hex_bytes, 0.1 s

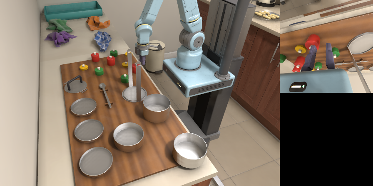R 16 599 1032, 0 100 0, 34 0 -94, 27. Base. Camera 1544, 0 62 78, 100 0 0

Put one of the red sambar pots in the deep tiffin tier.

7B5771816800800800A08800800800
